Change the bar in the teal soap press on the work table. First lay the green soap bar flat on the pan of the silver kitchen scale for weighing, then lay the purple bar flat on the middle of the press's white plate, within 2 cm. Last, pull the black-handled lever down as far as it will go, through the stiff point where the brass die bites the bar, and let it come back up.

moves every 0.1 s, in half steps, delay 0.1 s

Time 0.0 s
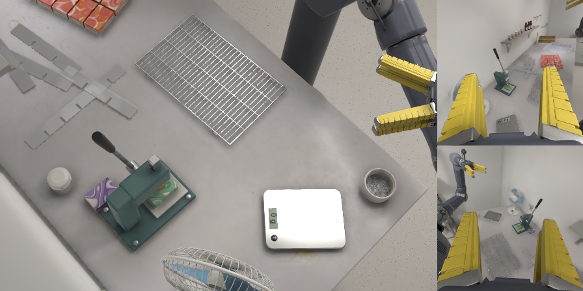C567 R488709502522528407403497476110e441765589 L582730378403516517518505598110e654806375

hold
Le507498504
Le519496508
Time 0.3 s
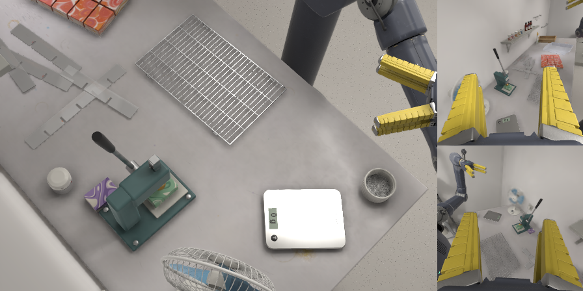C567 R488709502522528407403497476110e441765589 L582730378403516517518505598110e655806375

Le526494509
Le528494510
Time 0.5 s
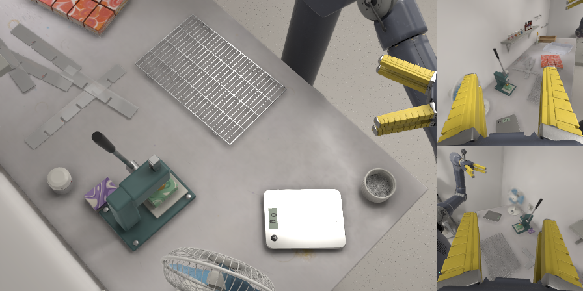C567 R489709502522528407403497476110e441765589 L582730378403516517518505598110e658805376

Le525494511
Le525492511
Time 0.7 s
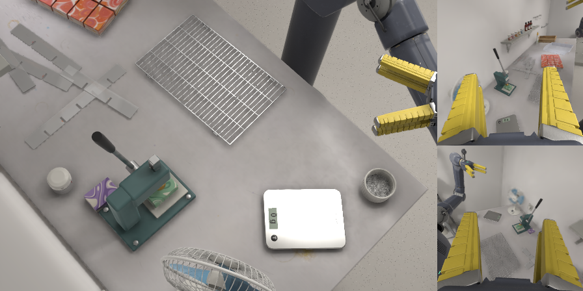C567 R488709502522528407403497476110e441765589 L582730378403516517518505598110e661804377

Le525492511
Le523492509
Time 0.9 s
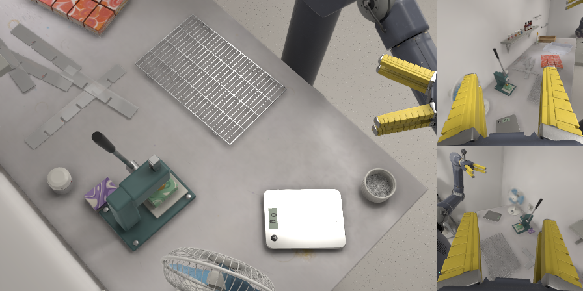C567 R488709502522528407403497476110e441765589 L582730378403516517518505598110e663803378

Le522492511
L498500499500500500478e521492510
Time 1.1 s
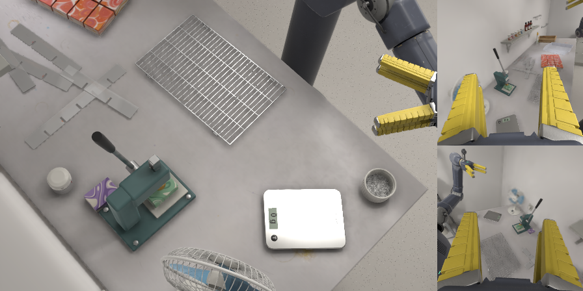C567 R488709502522528407403497476110e441765589 L582730378403516517518505598110e666802380

L477504496500502503500e512496505
L450512491502506504500
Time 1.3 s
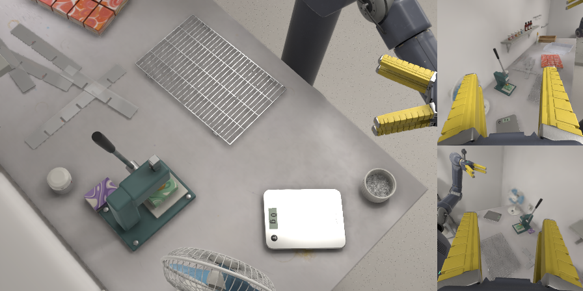C567 R489709502522528407403497476110e441765589 L581730377403515518519505598110e667802380

L422520487502510507500
L405524485504514511500
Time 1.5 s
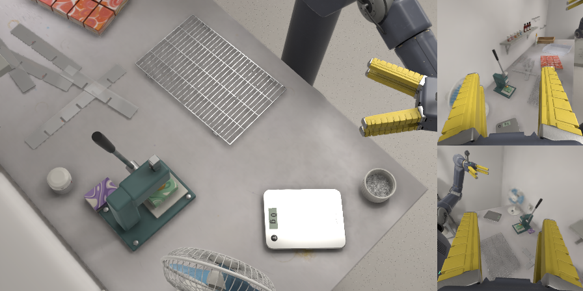C567 R488709502522528407403497476110e441765589 L575732377403514520521505598101e667801380

L398528484505512512500
L395532485505510512500
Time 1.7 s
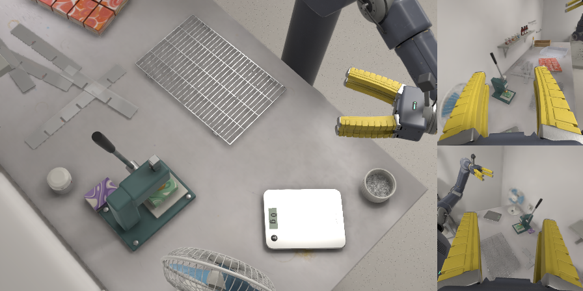C567 R488709502522528407403497476110e441765590 L562735374404509527527504596089e665800379

L398538487507508514500
L400542489510506513500
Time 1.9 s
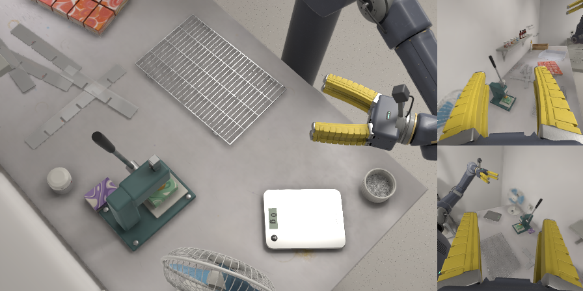C567 R488709502522528407403497476110e441765589 L551739373405504530530503595089e663798377

L401546490511504515500e482488487
L403552491511502515500e472498487
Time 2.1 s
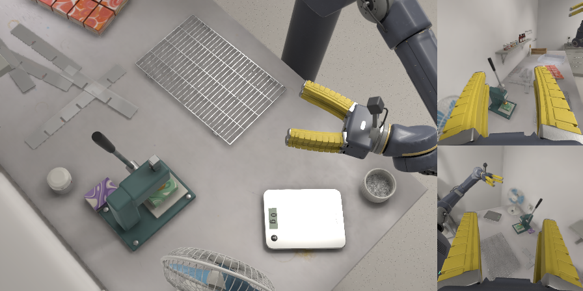C567 R488709502522528407403497476110e441765589 L540744372405498532532501595089e662797376

L407558492514498514500e456530487
L409562493515494513500e442558488
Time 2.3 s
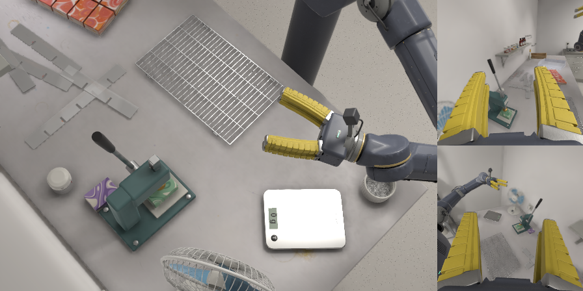C567 R488709502522528407403497476110e441765589 L531750371406492532532498595089e657799375

L410568498515490513500e440570494
L415572499517488511500
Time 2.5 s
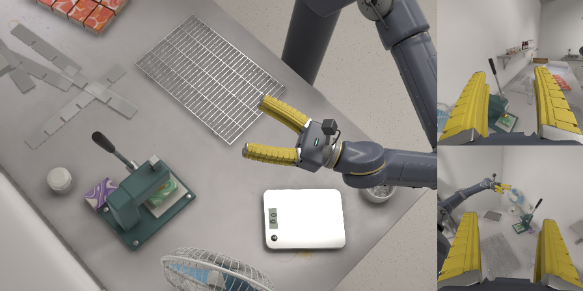C567 R488709502522528407403497476110e441765589 L523755371405488529530495595089e654802374

L421578501518484510500
L428582502519480508500
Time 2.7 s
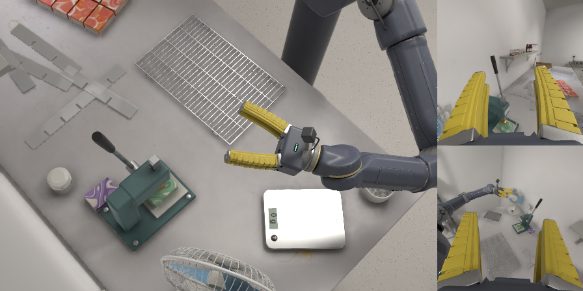C567 R488709502522528407403497476110e441765590 L513765371404481522525489596089e645813374

L436578504517480504500
L449570504516482500500
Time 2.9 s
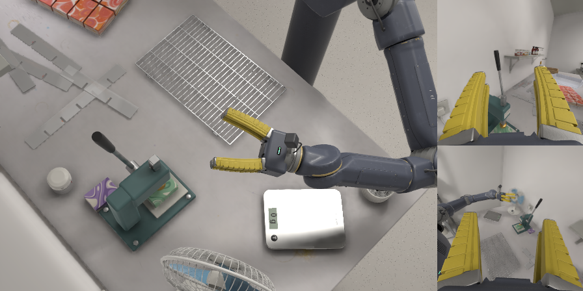C567 R488709502522528407403497476110e441765590 L506774371403478514518482597089e643817375

L456562505514482499500
L465558507513482498500e498434477
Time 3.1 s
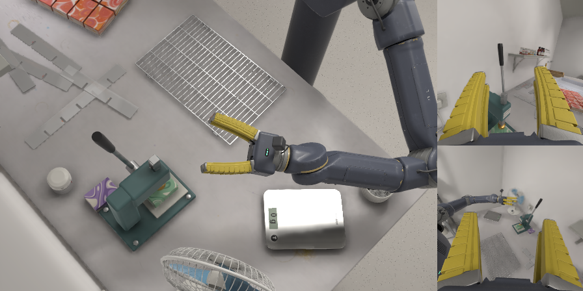C567 R488709502522528407403497476110e441765589 L501780372403478507512477597089e642814373

L471554504510482495500e494438479
L476554501511482493500e484462484
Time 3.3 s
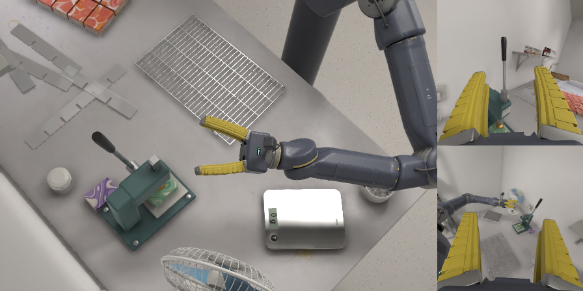C567 R488709502522528407403497476110e441765589 L497786372402479499505473596089e641807371

L475560502511482491500e476480488
L468574507512478486500
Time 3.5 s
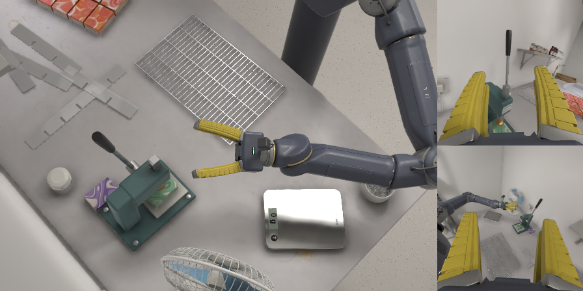C567 R488709502522528407403497476110e441765589 L495792372402481492498469595089e639806370

L464586512513472482500
L467590514512472476500
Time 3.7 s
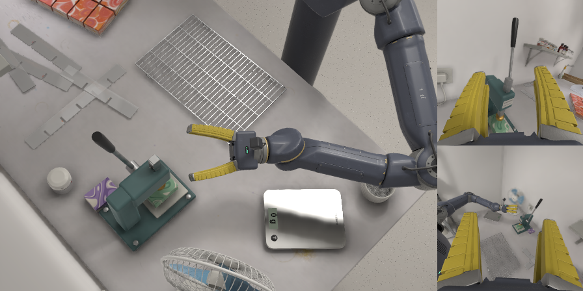C567 R488709502522528407403497476110e441765589 L491801373402488482487466593089e634806369

L473588516512474473500
L479584516512474471500
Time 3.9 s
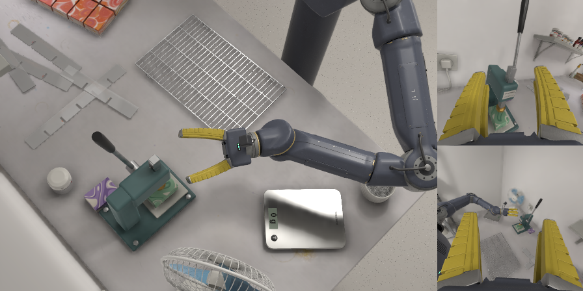C567 R489709502522528407403497476110e441765589 L488810375404498472475464590089e628807368

L482580519509476468500
L487576518504478467500
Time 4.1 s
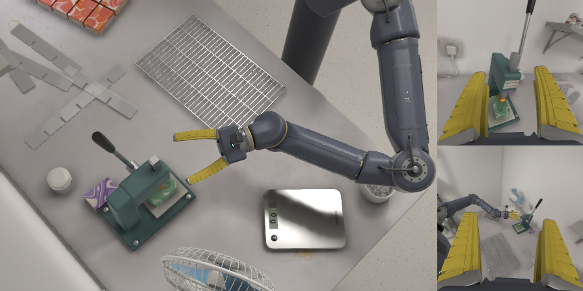C567 R488709502522528407403497476110e441765589 L486819377407509464463464586089e622809368

L493572520503482466500
L496568520503482466500
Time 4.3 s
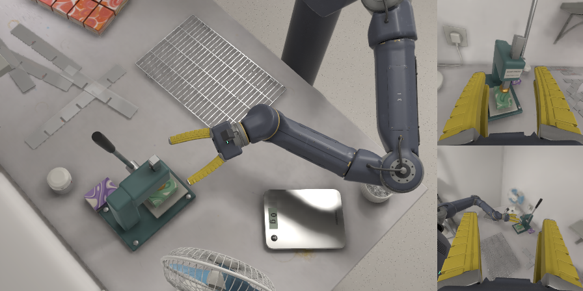C567 R488709502522528407403497476110e441765590 L485827379412521458453469583089e616811369

L498564521501484464500
L500562521500486463500
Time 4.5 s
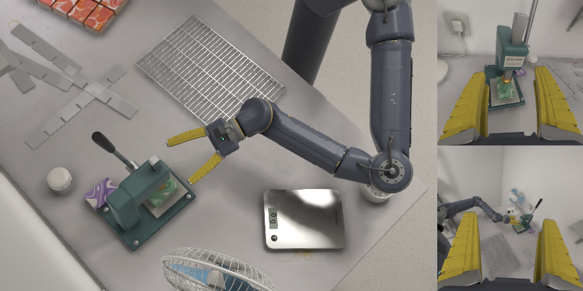C567 R488709502522528407403497476110e441765589 L485834381418532453445475580089e610813369

L504558519500486463500e440508506
L507554519497486463500
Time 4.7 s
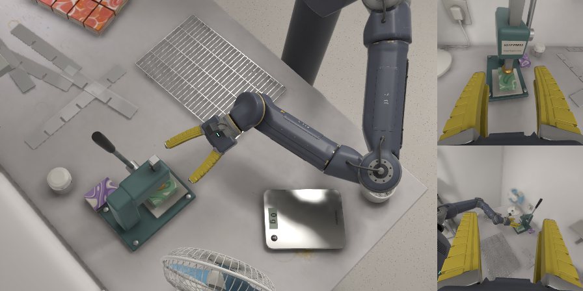C567 R488709502522528407403497476110e441765589 L486840384425542449438483577089e604814370

L507548519496490465500
L506538518496492471500
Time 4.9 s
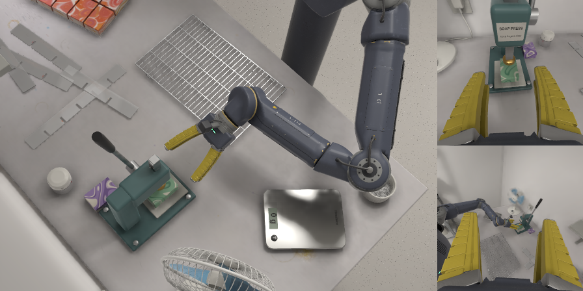C567 R488709502522528407403497476110e441765589 L486844385431548446435490575089e601815370

L505526512498494480500
L502514507499496489500
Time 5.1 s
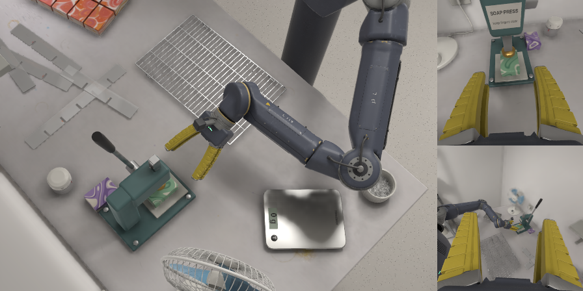C567 R488709502522528407403497476110e441765589 L487848387438555444432499573089e595817372

hold
hold
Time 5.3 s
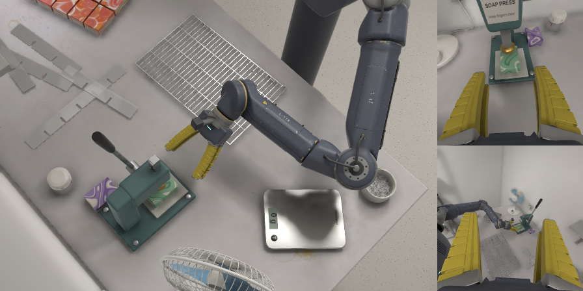C567 R488709502522528407403497476110e441765589 L487849388440556443432500573089e594817372

L481512482
L463524463
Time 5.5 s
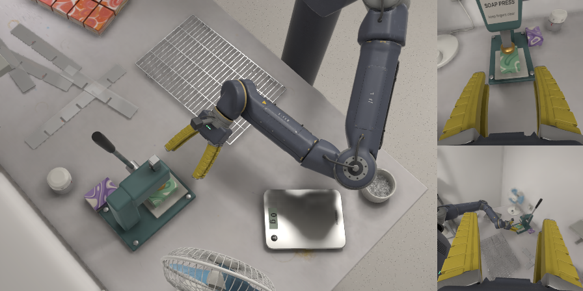C567 R489709502522528407403497476110e441765589 L486850386440556443431500573089e593817373

L448534453
L445536451502500501460
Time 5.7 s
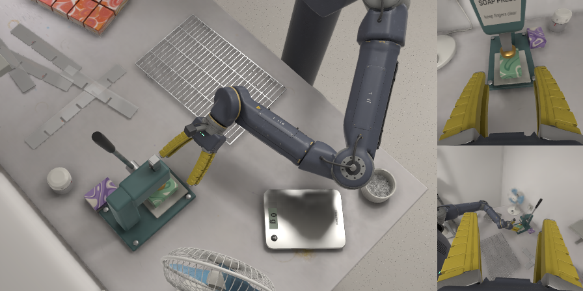C567 R488709502522528407403497476110e441765589 L480853381440556443431500573089e591817373

L452530454502500501460
L463520463500500500460
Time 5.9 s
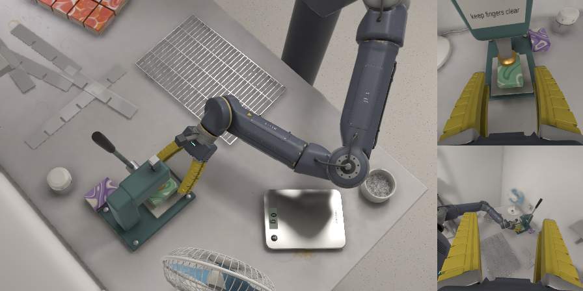C567 R488709502522528407403497476110e441765590 L475857376440556443431500572088e589818374

L480510480
L492502494499500502460
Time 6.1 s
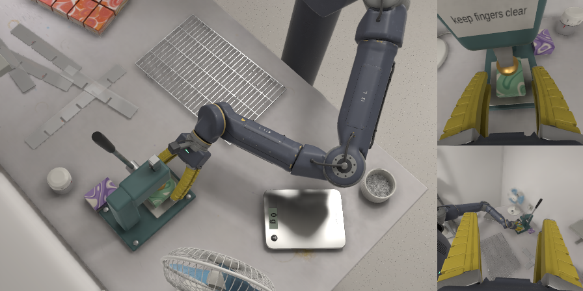C567 R488709502522528407403497476110e441765589 L472858374440556443431500572076e587818374

L500500500499500502460
L500500500500500500460
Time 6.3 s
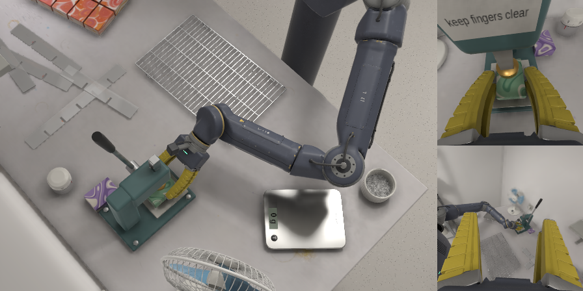C567 R489709502522528407403497476110e441765589 L472858374440556443431500572054e587818374

L500502500500500500490
L500502500500500500490
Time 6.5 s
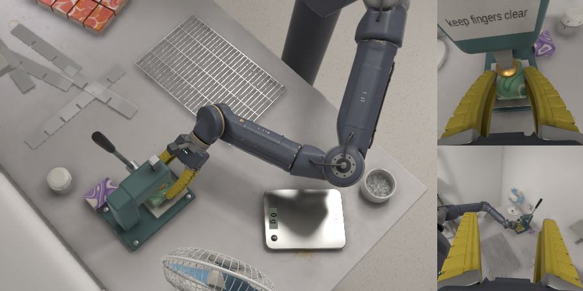C567 R488709502522528407403497476110e441765589 L472858374440556443431500572054e587818374

L500502500500500500490
hold
hold
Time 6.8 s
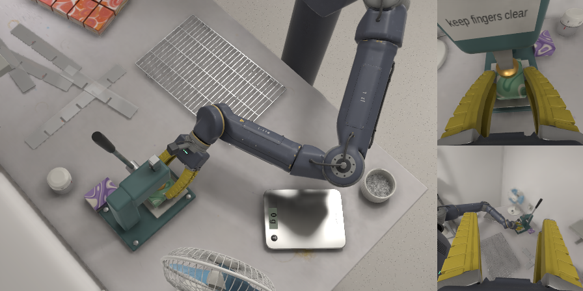C567 R488709502522528407403497476110e441765589 L472858374440556443431500572053e587818374

hold
L516488516
L534476534
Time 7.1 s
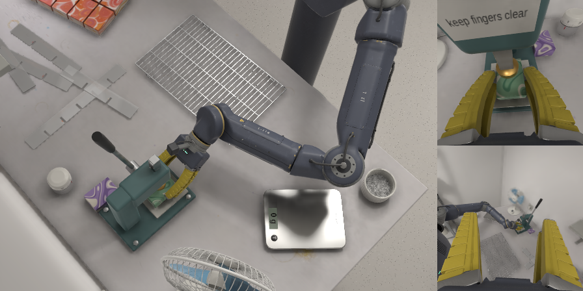C567 R488709502522528407403497476110e441765590 L473857375440556443431500572053e588818374

L555474552
L572482561e535502493
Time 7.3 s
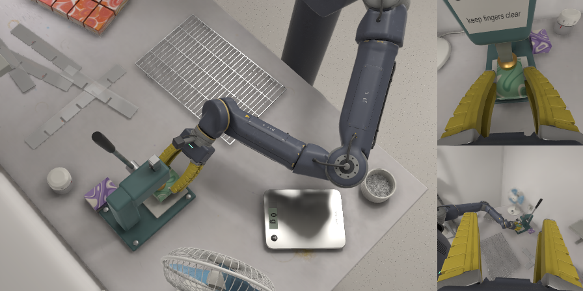C567 R488709502522528407403497476110e441765589 L479854380440556443431500572053e591818374

L586482550
L594476525500498500500
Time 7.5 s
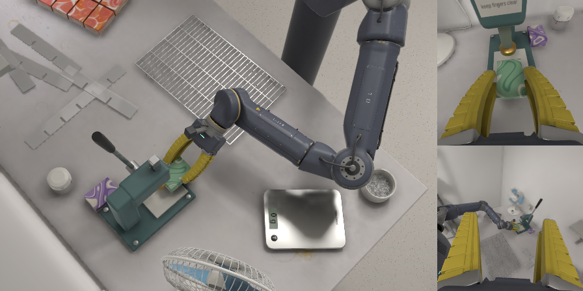C567 R488709502522528407403497476110e441765589 L488853386440556443431500572053e596818372

L599472495
L599470473500496500500
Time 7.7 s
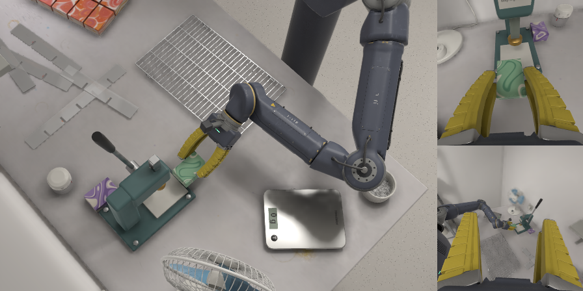C567 R488709502522528407403497476110e441765589 L498850386440556442431500572053e604816371

L600472462500496500500
L602478460500496500500
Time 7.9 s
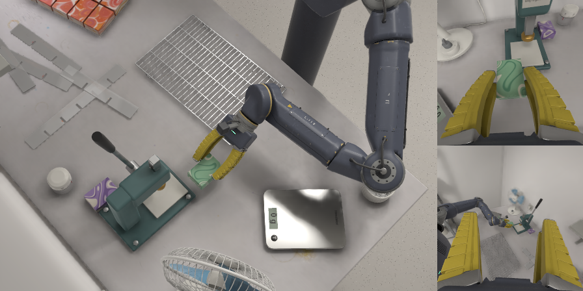C567 R488709502522528407403497476110e441765590 L509847382441556442430500571053e615812369

L602486460500496500500
L602494460501494498500
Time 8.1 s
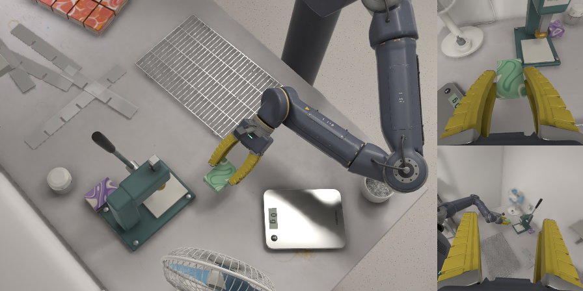C567 R489709502522528407403497476110e441765590 L519846378442556441429500570053e627806368

L602500460
L603506462500496500500
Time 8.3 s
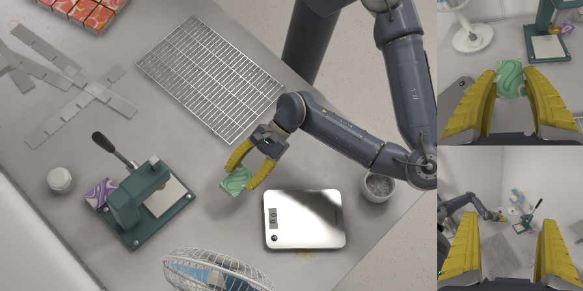C567 R488709502522528407403497476110e441765589 L530846374443556440427500569053e639801369

L603508462500496500500
L600508462500496500500
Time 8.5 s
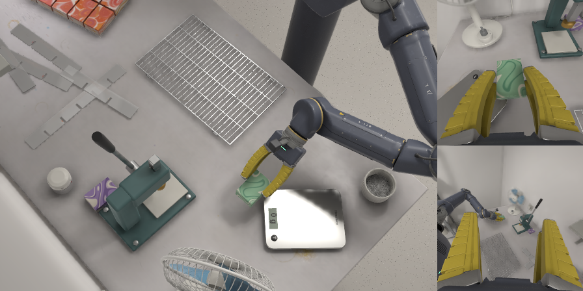C567 R488709502522528407403497476110e441765589 L541846369444556439427500568053e651794371

L600508462500496500500
L602508460500496500500
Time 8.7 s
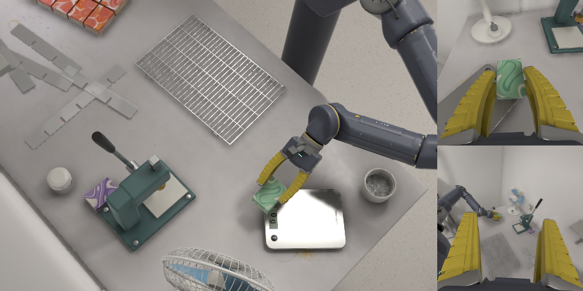C567 R488709502522528407403497476110e441765589 L552847365444556438426500567053e662786375

L602508460500496500500
L598508462501496498500
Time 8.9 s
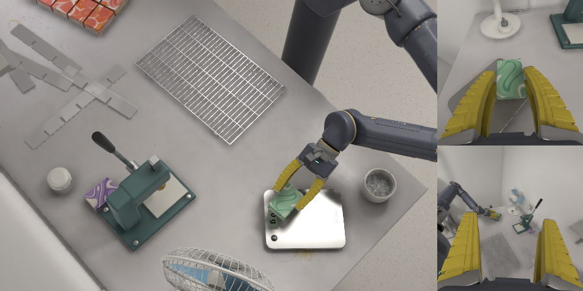C567 R488709502522528407403497476110e441765589 L562848361445556438425500566053e670778379

L581506469501496498500
L561506478e536462528
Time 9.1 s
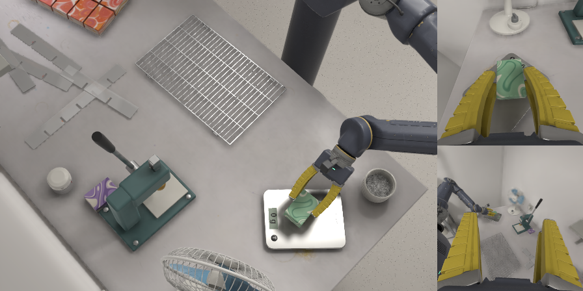C567 R489709502522528407403497476110e441765589 L572849358446556437424500565053e676771383

L534502487498498499500
hold
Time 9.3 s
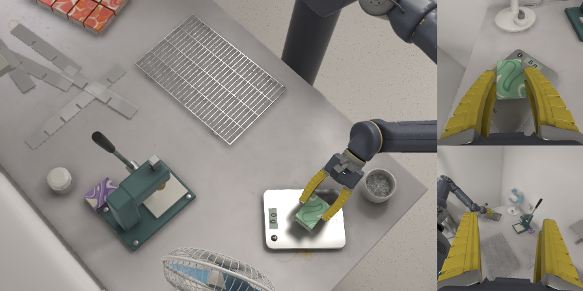C567 R489709502522528407403497476110e441765590 L576849356447556437424500564053e679768385

hold
hold
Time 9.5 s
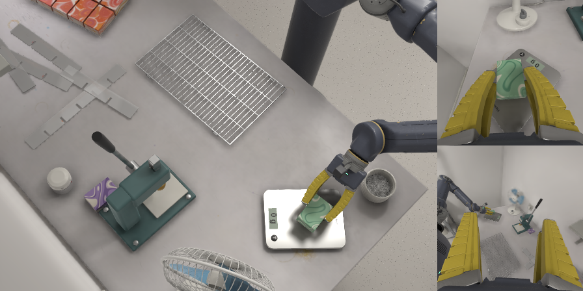C567 R488709502522528407403497476110e441765590 L576849356447556437423500564053e679768385

L499522502
L499542502
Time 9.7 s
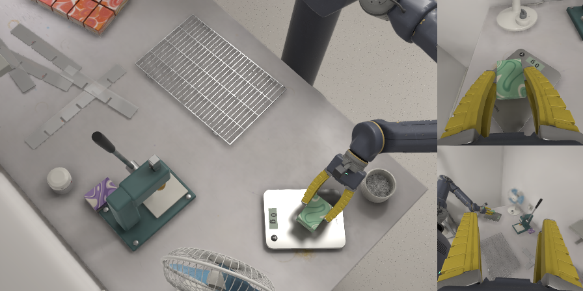C567 R489709502522528407403497476110e441765589 L576851356447556437423500564053e678769385

L499550502499500502500
L499542502499500502535
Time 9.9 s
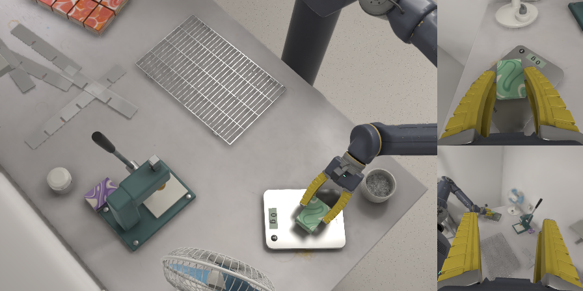C567 R488709502522528407403497476110e441765590 L576855356447556436423500564053e677771384

L502526501
hold
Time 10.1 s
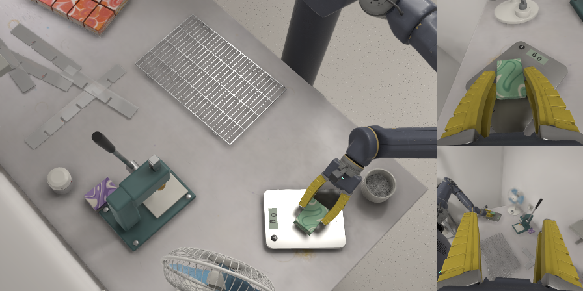C567 R488709502522528407403497476110e441765590 L575859356446555436424500564053e675774382

hold
L500502500
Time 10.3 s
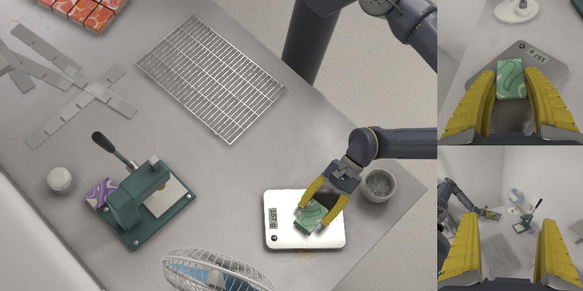C567 R488709502522528407403497476110e441765589 L576859356446555436424500564062e675774382

hold
hold
